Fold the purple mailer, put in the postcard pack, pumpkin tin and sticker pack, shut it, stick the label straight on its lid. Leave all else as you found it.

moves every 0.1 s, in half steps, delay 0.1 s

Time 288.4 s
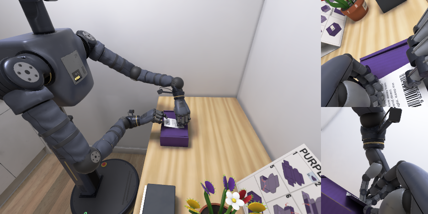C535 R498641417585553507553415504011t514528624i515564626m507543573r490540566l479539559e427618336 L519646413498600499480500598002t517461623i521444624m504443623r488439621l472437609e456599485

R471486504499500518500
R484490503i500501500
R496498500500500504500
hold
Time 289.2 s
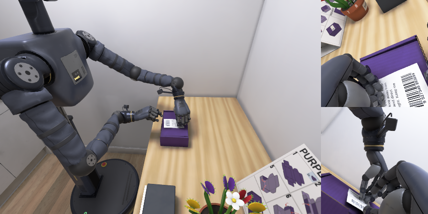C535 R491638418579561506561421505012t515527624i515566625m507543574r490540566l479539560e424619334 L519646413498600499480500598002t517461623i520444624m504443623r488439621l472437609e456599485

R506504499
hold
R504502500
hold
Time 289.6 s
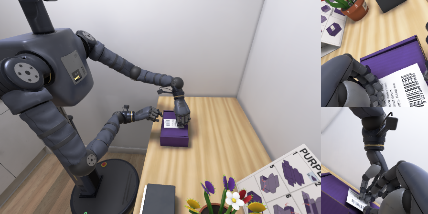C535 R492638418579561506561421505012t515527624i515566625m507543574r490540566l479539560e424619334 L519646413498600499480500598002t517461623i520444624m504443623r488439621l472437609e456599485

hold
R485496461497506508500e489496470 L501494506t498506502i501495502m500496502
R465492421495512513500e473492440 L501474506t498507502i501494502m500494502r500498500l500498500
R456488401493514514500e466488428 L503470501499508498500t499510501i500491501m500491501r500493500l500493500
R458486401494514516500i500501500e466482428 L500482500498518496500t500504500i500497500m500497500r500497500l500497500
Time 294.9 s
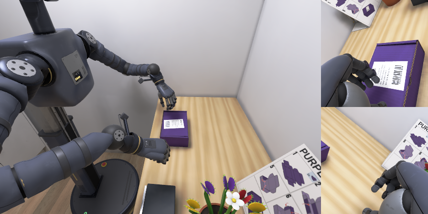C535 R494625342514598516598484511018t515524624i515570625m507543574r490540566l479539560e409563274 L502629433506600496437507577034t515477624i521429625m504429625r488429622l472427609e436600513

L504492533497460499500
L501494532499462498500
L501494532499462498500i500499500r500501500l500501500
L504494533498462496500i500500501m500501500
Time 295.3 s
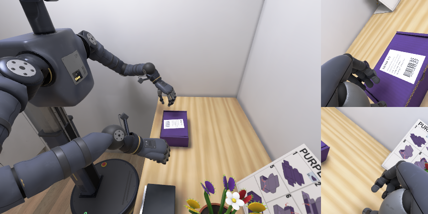C535 R494625342514598516598484511018t515524624i515570625m507543574r490540566l479539560e409563274 L503628440509600497418509556032t515476624i521430625m504429625r488429622l472427609e430602515

L504492533498462496500
L502492534499462498500i500501500
L503492531499460498500
L503494531498460496500
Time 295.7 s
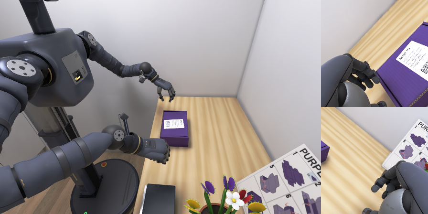C535 R494625342514598516598484511018t515524624i515570625m507543574r490540566l479539560e409563274 L504626447511599498405511530032t515476624i521430626m504430625r488429621l472427609e426605515

L503494531498462496500
L504494533499462498500
L503494531499464498500
L502496519499478498500
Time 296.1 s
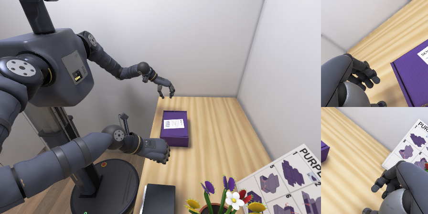C535 R494625342514598516598484511018t515524624i515570625m507543574r490540566l479539560e409563274 L505625454514599500401514502032t515476624i521430625m504430625r488429621l472427609e423608512

L501498506500492500500
hold
hold
hold
hold
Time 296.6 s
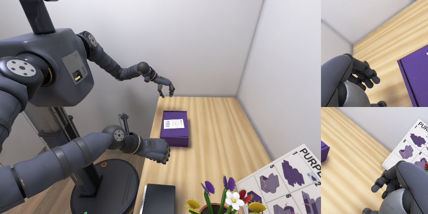C535 R494625342514598516598484511018t515524624i515570625m507543574r490540566l479539560e409563274 L505624456514599501401514495032t515476624i521430625m504430625r488429621l472427609e423609510

hold
L502500499
hold
hold
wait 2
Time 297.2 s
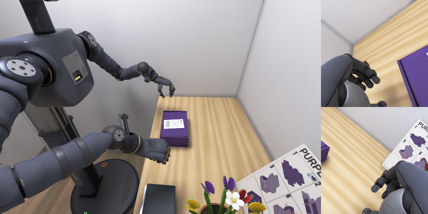C535 R494625342514598516598484511018t515524624i515570625m507543574r490540566l479539560e409563274 L505625456514599501401514495032t515476624i521430625m504430625r488429621l472427609e423609510

hold
hold
hold
hold
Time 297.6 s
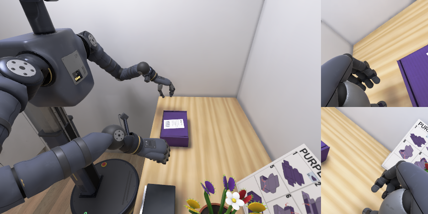C535 R494625342514598516598484511018t515524624i515570625m507543574r490540566l479539560e409563274 L505625456514599501401514495032t515476624i521430625m504430625r488429621l472427609e423609510

hold
hold
hold
hold
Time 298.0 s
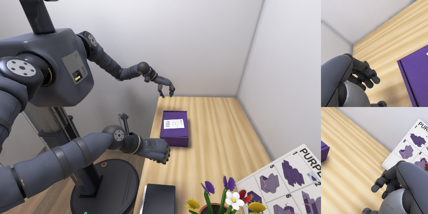C535 R494625342514598516598484511018t515524624i515570625m507543574r490540566l479539560e409563274 L505625456514599501401514495032t515476624i521430625m504430625r488429621l472427609e423609510

done
